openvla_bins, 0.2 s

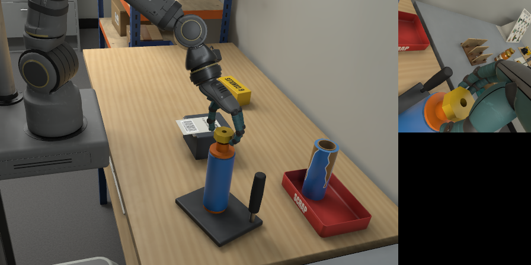R 50 0 916, -9 83 55, 72 43 -55, 49, tips 13 9 104, 20 70 105, 6 70 105. Base. Camera 707, 8 -84 -54

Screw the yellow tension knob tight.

128 128 128 132 88 103 155 128 128 128 128 128 128 128 128 128 128 128 128
